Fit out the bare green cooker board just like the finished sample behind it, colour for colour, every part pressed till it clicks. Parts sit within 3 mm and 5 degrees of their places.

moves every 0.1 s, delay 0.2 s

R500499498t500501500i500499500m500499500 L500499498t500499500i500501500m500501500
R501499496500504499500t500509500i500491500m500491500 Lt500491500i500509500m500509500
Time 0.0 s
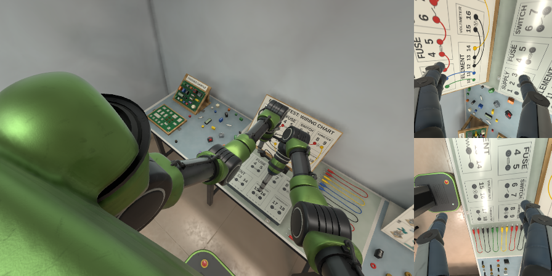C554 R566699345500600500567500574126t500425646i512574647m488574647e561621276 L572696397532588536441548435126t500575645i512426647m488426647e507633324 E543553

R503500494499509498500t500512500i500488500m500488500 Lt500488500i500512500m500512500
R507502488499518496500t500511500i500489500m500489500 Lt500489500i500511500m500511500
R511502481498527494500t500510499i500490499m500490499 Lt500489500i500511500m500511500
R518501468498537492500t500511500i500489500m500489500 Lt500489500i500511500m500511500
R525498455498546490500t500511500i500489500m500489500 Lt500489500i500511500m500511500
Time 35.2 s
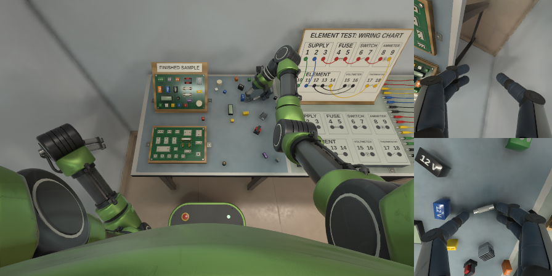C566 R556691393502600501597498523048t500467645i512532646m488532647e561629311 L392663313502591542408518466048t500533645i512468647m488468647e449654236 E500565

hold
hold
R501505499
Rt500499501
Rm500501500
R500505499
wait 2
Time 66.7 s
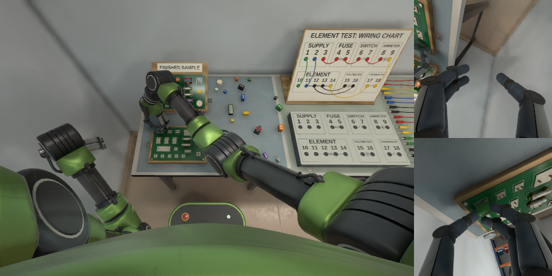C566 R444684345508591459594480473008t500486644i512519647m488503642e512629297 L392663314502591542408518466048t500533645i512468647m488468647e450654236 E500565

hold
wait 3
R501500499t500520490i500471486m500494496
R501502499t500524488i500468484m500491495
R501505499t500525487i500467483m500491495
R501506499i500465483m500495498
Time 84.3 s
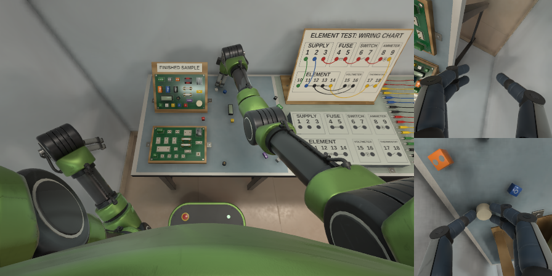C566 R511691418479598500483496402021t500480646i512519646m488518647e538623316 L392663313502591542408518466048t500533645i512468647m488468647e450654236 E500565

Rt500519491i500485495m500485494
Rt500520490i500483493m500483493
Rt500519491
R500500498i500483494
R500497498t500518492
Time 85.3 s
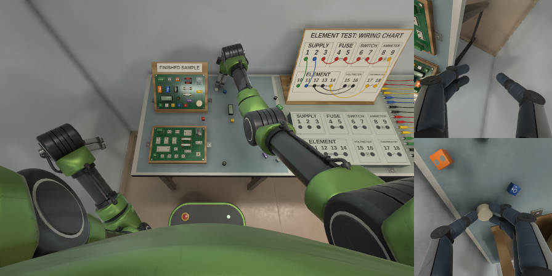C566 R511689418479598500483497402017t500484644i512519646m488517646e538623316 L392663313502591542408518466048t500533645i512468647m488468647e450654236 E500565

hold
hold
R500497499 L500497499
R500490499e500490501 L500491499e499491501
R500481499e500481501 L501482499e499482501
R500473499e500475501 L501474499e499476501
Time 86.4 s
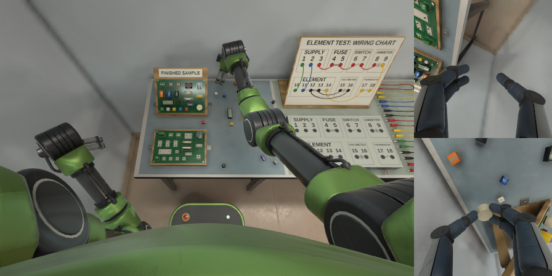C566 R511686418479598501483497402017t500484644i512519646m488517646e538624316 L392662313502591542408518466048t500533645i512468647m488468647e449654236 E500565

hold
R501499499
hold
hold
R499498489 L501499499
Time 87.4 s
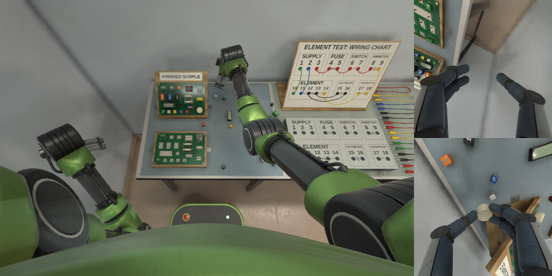C566 R510687411479598501481497402017t500484644i512518646m488517646e538630309 L392663313502591542408518466048t500533645i512468647m488468647e450654235 E500565

R485498431499505500500
R485499430500505500500
R484499430500504501500
R483500431499504501500
R483501431499503501500
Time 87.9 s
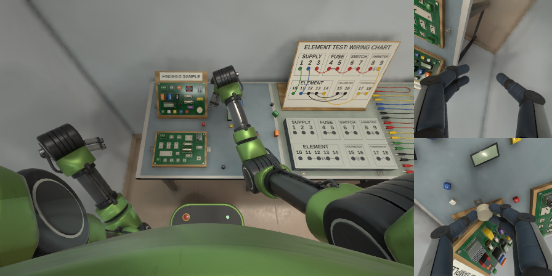C566 R505686383480598502473497404017t500484644i512518646m488517646e540646284 L392663313502591542408518466048t500533645i512468647m488468647e450654236 E500565

R483502431499503501500
R483504431499502502500
R482506431
R482511432498501501500
R482515435
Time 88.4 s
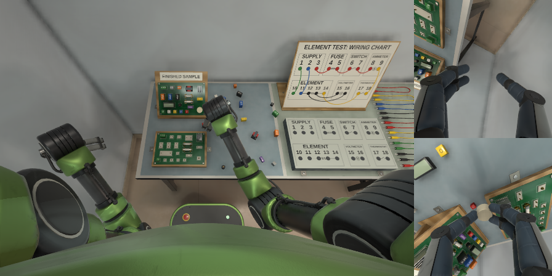C566 R497687352478598504468497405017t500484644i512518646m488517646e546653261 L392663314502591542408518466048t500533645i512468647m488468647e450654236 E500565

R485518444498500500500
R488518455
R492516469499499500500
R495512480499499500500
R497506490
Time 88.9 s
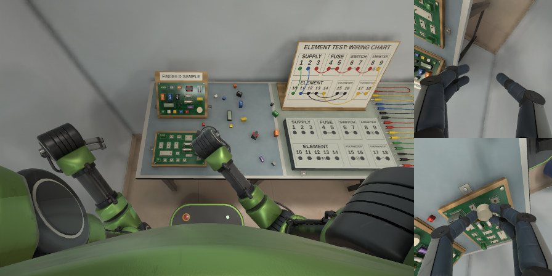C566 R490693325478598502467495406017t500484644i512518646m488517646e555655246 L392663314502591542408518466048t500533645i512468647m488468647e450654236 E500565

R499503495
hold
hold
hold
hold
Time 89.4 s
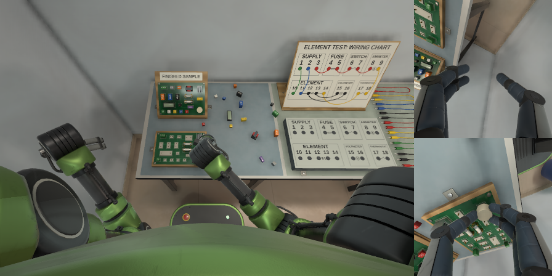C566 R489697320478598501468494405017t500484644i512518646m488517646e557655244 L392663314502591542408518466048t500533645i512468647m488468647e450654236 E500565

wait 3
R500499500501500501500
R499500501502500502500
R499501501t500517494m500482493
R500502500
R500503500
R501504500
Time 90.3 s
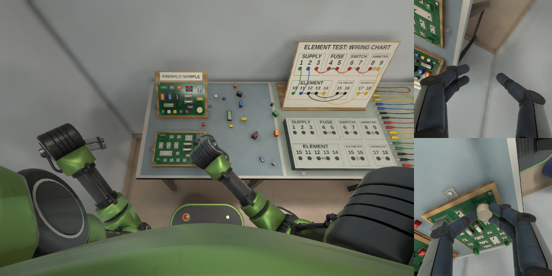C566 R488697320476597503468495405017t500483644i512518646m488516646e558654243 L392663314502591542408518466048t500533645i512468647m488468647e450654236 E500565

R500503500t500519492m500485493
hold
R500500499
hold
hold
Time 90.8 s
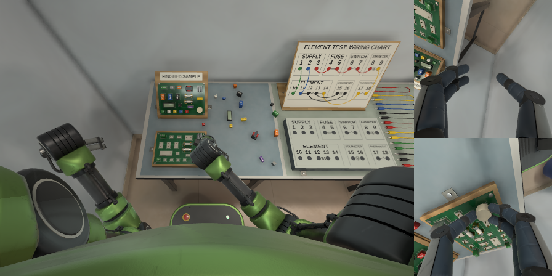C566 R488699320476597503468495405017t500482645i512517645m488515645e558654243 L392663314502591542408518466048t500533645i512468647m488468647e450654236 E500565

R501501499t500526487i500478490m500479490
R501503499t500528486i500477490m500478490
R501505499t500529485i500476489
R501506500t500528486m500477489
R501507500
R501509499
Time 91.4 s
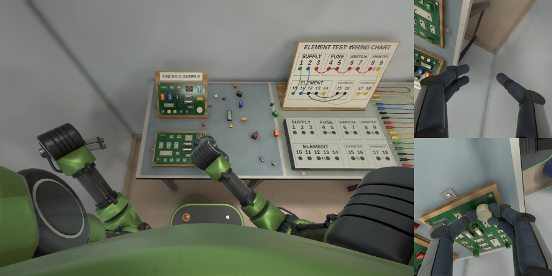C566 R488699320476597503468495405016t500483645i512517645m488515645e558654243 L392663314502591542408518466048t500533645i512468647m488468647e450654236 E500565

R501510500
R501512500
Rt500529484i500477491m500478490
R500500500500500500500
R501500500
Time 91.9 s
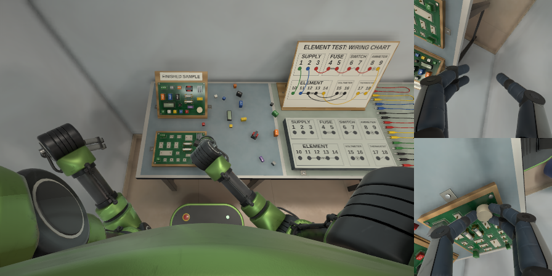C566 R488700321476597503468495405016t500484644i512518645m488516645e558654244 L392663314502591542408518466048t500533645i512468647m488468647e450654237 E500565

hold
hold
hold
hold
R501500499500500500500t500524488i500480493m500480492
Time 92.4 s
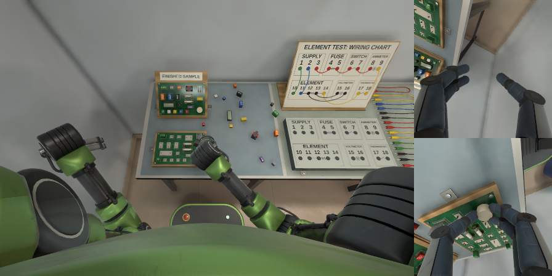C566 R488700320476597503468495405016t500484644i512518645m488516646e558654243 L392663314502591542408518466048t500533645i512468647m488468647e450654236 E500565

Rt500511496i500491497m500491497
R501499499t500499500i500501500m500501500
Rt500498500i500502500m500502500
R501498499t500497500i500503500m500503500
R501496499t500497500i500503500m500503500
R500490499t500494501i500505501m500506500
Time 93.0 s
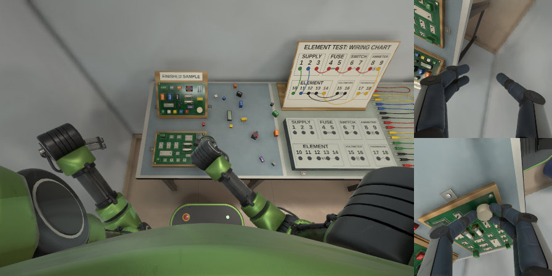C566 R488699320476597503468495405020t500482644i512520646m488518646e558654243 L392663314502591542408518466048t500533645i512468647m488468647e450654236 E500565

R502484499t500494501i500503501
R510478499499503500500i500503501
R523475499498508500500
R542479498497514499500t500498500
R558485497496519499500
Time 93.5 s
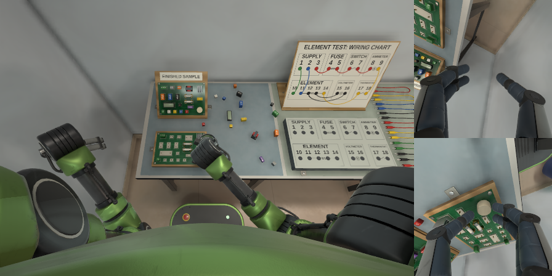C566 R489694320476597503467495406032t500475645i512524646m488524646e558654243 L392663314502591542408518466048t500533645i512468647m488468647e450654236 E500565

R568493496494523498500
R572498496494525497500
R574503496494526496500
R574506496495526495500
R574508495494527494500
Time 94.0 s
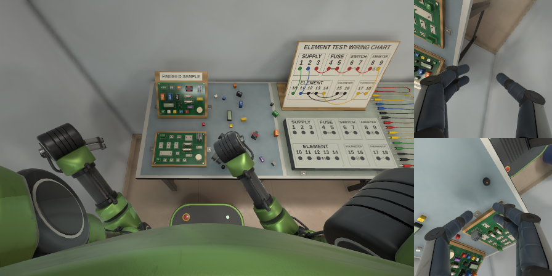C566 R514688320478598503441489420034t500473645i512525647m488525646e562653234 L392663314502591542408518466048t500533645i512468647m488468647e449654236 E500565

R574509495494527493500
R574511495494527493500
R572513495494526492500
R563514495495523492500
R552513495495519492500
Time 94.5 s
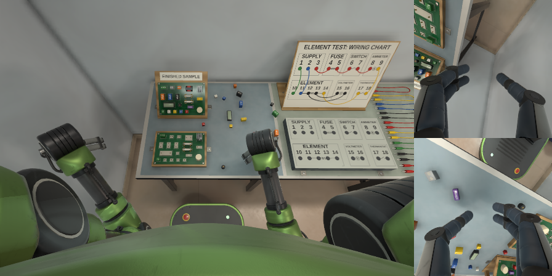C566 R548692319486599501413489452035t500473645i512525647m488525646e557652227 L392663314502591542408518466048t500533645i512468647m488468647e449654236 E500565

R536511496497513494500
R524508497498509496500
R513504499
hold
hold
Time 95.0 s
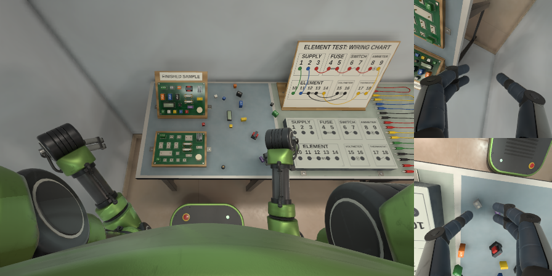C566 R570697317495600497403494478035t500473645i512525647m488525646e552653229 L392663314502591542408518466048t500533645i512468647m488468647e449654236 E500565

R500500499500500499500
hold
hold
hold
R500508500500501500500t500504500i500495500m500495500
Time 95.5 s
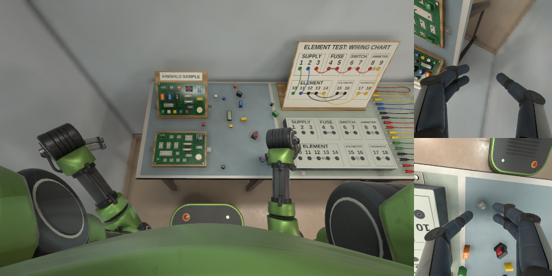C566 R571698317496600497402496479035t500473645i512525647m488525646e552653230 L392663314502591542408518466048t500533645i512468647m488468647e449654236 E500565

R501515500500502500500
R501518499i500495500
R501516499t500504500i500495500m500495500
R500511499t500504500i500495500m500495500
Ri500495500
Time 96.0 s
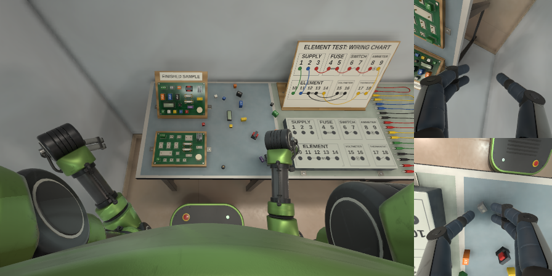C566 R571702317496600497402496481027t500477645i512521647m488521646e552653230 L392663314502591542408518466048t500533645i512468647m488468647e449654236 E500565

Rt500504500i500495500m500495500
Rt500504500i500495500m500495500
Ri500495500m500495500
Rt500504501i500495500m500495500
Rt500504501i500495500m500495500
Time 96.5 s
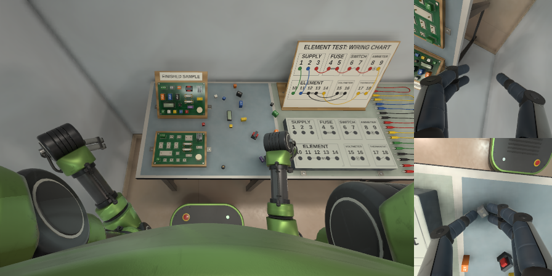C566 R571705317496600497402496481015t500482645i512514647m488515647e552653229 L392663314502591542408518466048t500533645i512468647m488468647e449654236 E500565

R501498499t500504500i500497500m500495500
R500493499t500499499i500500499m500495500
R499486500501501500500m500495500
R493476503505507503500t500509497i500492497m500496498
R485469506511515506500t500517494i500487495m500492495
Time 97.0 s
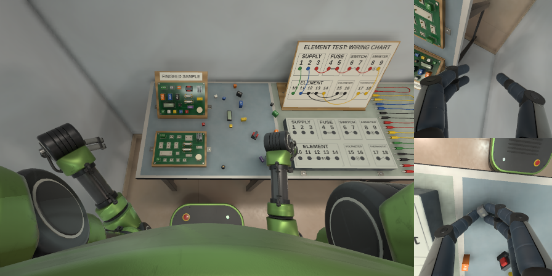C566 R571704317496600497402496481007t500485646i512512648m488508647e552653229 L392663314502591542408518466048t500533645i512468647m488468647e449654236 E500565

R470467511518525513500t500521491i500483493m500489493
R456470514522534519500t500517492i500481492m500491495
R444477517521538524500i500478490m500494497
R436483519518539527500t500513494i500478490
R432488520514536529500
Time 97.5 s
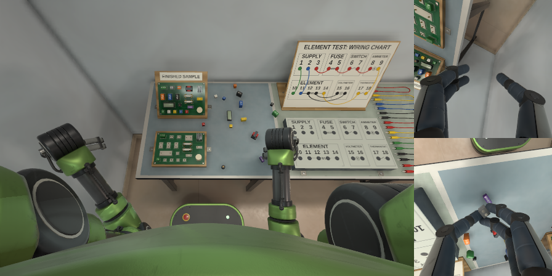C566 R561691321485597519402483507000t500491644i512513648m488498642e553652227 L392663314502591542408518466048t500533645i512468647m488468647e449654236 E500565

R430492519511533529500
R429495519507531528500
R428498518503529527500
R427501517497528525500
R427502516493528523500
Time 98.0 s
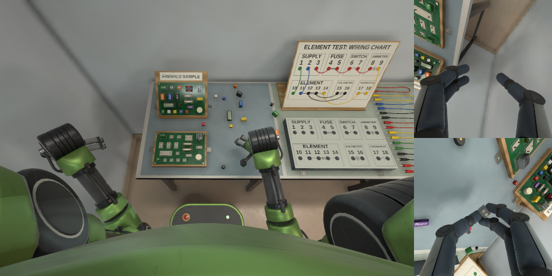C566 R530686331469579553434442547000t500491644i512513648m488498642e558653229 L392663314502591542408518466048t500533645i512468647m488468647e449654236 E500565

R426504516487529519500
R426506515482529516500
R425507515477530512500i500477489
R425509514473531509500
R425511514469533504500
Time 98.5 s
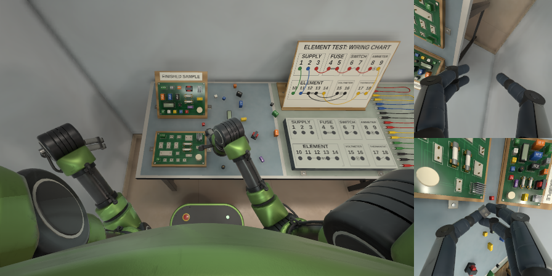C566 R497687338471576558484436575000t500491644i512513648m488498642e553655247 L392663314502591542408518466048t500533645i512468647m488468647e449654236 E500565

R429513512467533500500
R439513510469530496500
R452513508474525495500
R468510505482517496500t500512495
R481508503489511497500
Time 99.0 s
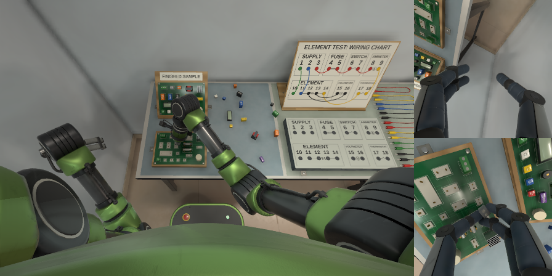C566 R466693343492595529530475592000t500491644i512513648m488498642e530647277 L392663314502591542408518466048t500533645i512468647m488468647e450654236 E500565

R491504501494505499500
hold
hold
hold
hold
